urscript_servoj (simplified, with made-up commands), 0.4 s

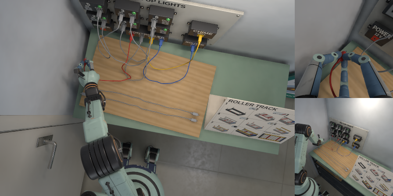R joints -32 32 115 8 -36 94, 551 343 974, 78 43 -47, 38 -90 -19, 6, tips 0 -15 145, 4 2 142, -10 8 145. Torso joints 270. Base. Camera 347 27 2015, 8 -1 -100, 17 -98 2
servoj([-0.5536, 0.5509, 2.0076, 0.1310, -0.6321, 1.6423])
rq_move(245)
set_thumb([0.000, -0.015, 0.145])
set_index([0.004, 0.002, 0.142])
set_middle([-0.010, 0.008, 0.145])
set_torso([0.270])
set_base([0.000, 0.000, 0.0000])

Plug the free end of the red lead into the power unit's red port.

servoj([-0.5771, 0.6033, 1.9060, 0.3305, -0.6610, 1.6447])
rq_move(255)
set_thumb([-0.001, 0.002, 0.135])
set_index([0.005, 0.001, 0.143])
set_middle([0.004, -0.013, 0.130])
